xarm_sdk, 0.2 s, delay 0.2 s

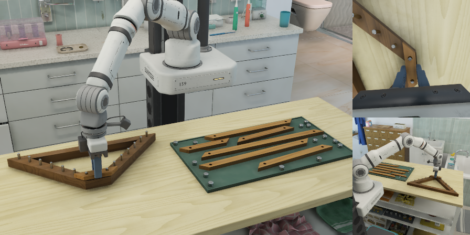R 573 -469 51, 0 -2 -100, 100 -1 0, 23. Base. Camera 1626 -635 746, -83 32 -45, 36 93 1
arm.set_servo_cartesian([573.2, -469.1, 50.8, 180.0, 1.4, 89.4])
arm.set_gripper_position(177)
base.move(0.0, 0.0, 0.0)

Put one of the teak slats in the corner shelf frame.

arm.set_servo_cartesian([573.3, -469.0, 47.7, 180.2, 1.9, 89.4])
arm.set_gripper_position(293)
